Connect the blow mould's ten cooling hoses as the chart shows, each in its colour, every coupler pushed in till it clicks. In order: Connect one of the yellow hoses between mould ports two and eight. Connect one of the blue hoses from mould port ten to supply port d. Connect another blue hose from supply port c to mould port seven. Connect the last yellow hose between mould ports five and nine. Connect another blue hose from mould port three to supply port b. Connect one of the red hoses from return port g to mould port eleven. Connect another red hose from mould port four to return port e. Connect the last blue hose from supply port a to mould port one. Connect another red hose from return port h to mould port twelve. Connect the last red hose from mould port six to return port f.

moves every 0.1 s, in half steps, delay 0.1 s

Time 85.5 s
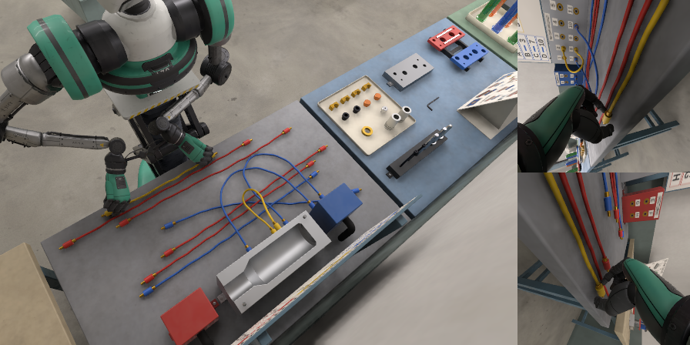C562 R402760345447574459560500420014t515526624i515568626m506543574r490540566l478539559e335688375 L478760402554574539441500581015t516474624i515432625m506456574r490460566l479461560e483723476

hold
hold
R500500500t500503500i500496500 L500500500t501498500i500502500
Rt500505500i500494500 Lt501495500i500505500
hold
Rt501505500i501493500 Lt501495500i501505500
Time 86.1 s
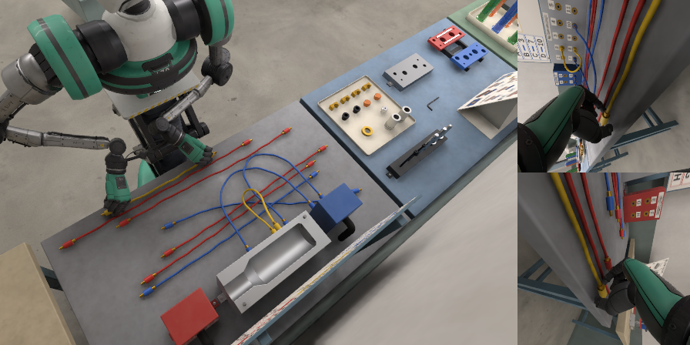C562 R402761345447574459560500420011t515528624i515566626m506543574r490540566l478539559e335688375 L478761403554574539441500581012t514472624i515433625m506456574r490460566l479461560e484723475

Rt500504500i501492500 Lt501496500i501506500
Rt500504500i501492499 Lt501496500i501506500
Rt500503499i501493498 Lt501496500i501507500
Rt501510497i502488496m500500498r500500498l501500498 Lt501497499i501506498
Rt502517494i503482493m500500497r500500497 L502500501t501490497i502512496m500500498r500500498l500500498
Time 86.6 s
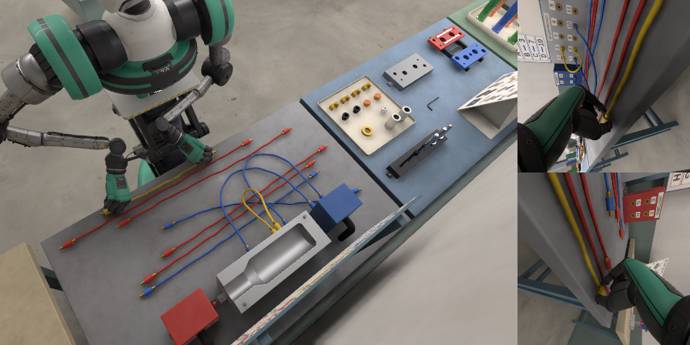C562 R402760345447574459560500420006t515532625i515561627m506543574r490540566l478539559e335688375 L478761403554574539441500581006t515467625i515437627m506456574r490460566l479461560e484723475

R500494500t502519493i503481492m500500497l501500497 L501494503t502484494i503518493m500500497r500500497
R499486502t502519493i503480492m500500497r500500497 L500484500i503515495l500500497e491500507
R502472501499498502500t502517495i503483494m500500497r500500497l500500498 L501468498t501490497i502509497m500500497r500500497
R504462500501496503500t501510497i502489497m500500497r500500497l500500498 L501456496502502501500t501493498i501508498m500500497r500500497l501499497
R513464494506492507500t501509498i501491498m500500497r500500497l500500498 L505452493502510501500m500500497r500500497
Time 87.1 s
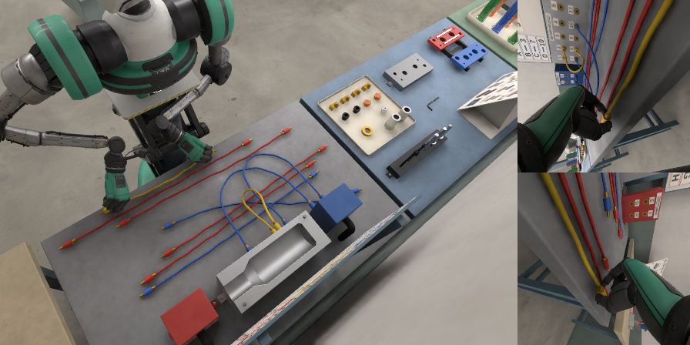C562 R402758346447574459561500421004t515533624i516559626m506544570r490540562l479539556e335687375 L478758403554575539441500581004t515467624i516439626m506456571r490460563l479461557e483723476

R519474490512486513500m500500497r500500497l500501498 L510456489502516501500m500500497r500500497l500499498e507498505
R522484487515480518500m500500497l500501498 L518460485504520501500i501508497m500500497r500500497l500500498e501498513
R525492486518476521500m500500497r500501498l500501498 L521464484504524501500t501491498i501509497m500500497l500500498e499498519
R527494484520474522500 L521466484504526501500t501489497i502510496m500500497r499499498l500499498e499496521
R530494483520474522500t502511497i502489497m500501498l500501499 L521466482504526501500t502487496i502512496m500500497e499496521
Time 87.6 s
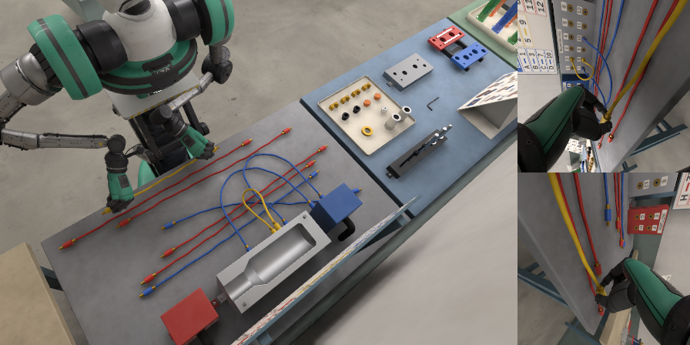C562 R407752343443571459570516431005t515532625i515560626m507544565r491540558l479540553e336686370 L481747399558574533453497588005t515467624i515439626m506456567r491460558l479460553e484722478

R529494485518474521500t502513496i502487496r499501499l500501499 L521464482504526501500t502485495i502514495l500499499e508496514
R527496484518474521500t502511497i502489497 L523466483504526501500t502484495i502515495m500499498r500499499l500499499
R530494483518474521500t501513496i502488496m500500499r499501499 L524466481504526501500t502482494i503517494
R535488481516472519500t501511497i502489496r500502499 L526466476502528501500r500499499
R546474474511470510500t501512496i502487495 L530466464500530500500t501488496i502512496r500498499
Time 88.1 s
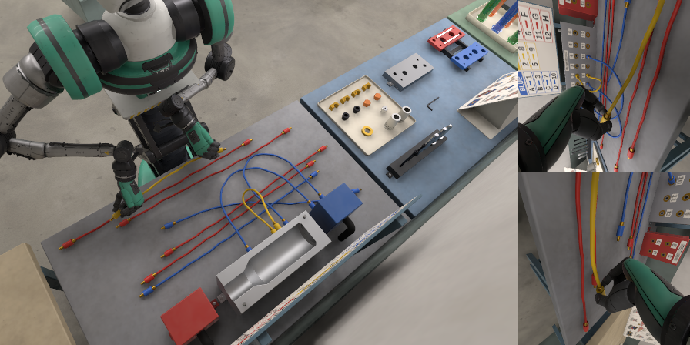C562 R414750339439566456578541453005t516532625i516560626m507545563r490541557l478542551e342690365 L487738394563574522475493597004t515466624i515439625m507455563r490459557l478458551e487721481

R558462470506468502500t501514496i502486495 L536466454497532501500t501487496i502514496
R570450466502466494500t501516495i502484495 L542468445496534500500t502485495i503516495
R577440460501466492500t502518494i503483494 L544470438494536500500t502483494i503518494
R579436459500466489500t502519493i504481493 L548470434493536502500
R579438459499464487500 L548470434493536502500
